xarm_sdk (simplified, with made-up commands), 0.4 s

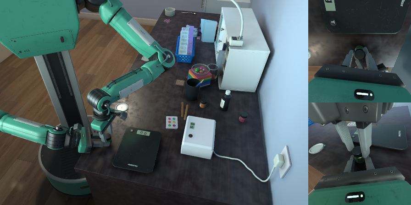R 445 140 15, 9 91 -39, 99 -10 1, 30. L 446 147 49, 1 0 -100, 71 -70 0, 41. Camera 1143 90 857, -68 28 -68, 38 93 0
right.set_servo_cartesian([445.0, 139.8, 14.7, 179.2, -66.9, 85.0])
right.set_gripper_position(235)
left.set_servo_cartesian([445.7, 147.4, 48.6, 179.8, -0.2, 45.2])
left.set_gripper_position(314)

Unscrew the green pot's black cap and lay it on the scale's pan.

right.set_servo_cartesian([445.0, 139.7, 14.7, 179.0, -67.0, 85.2])
right.set_gripper_position(2)
left.set_servo_cartesian([445.5, 147.0, 48.4, 179.8, -0.2, -7.4])
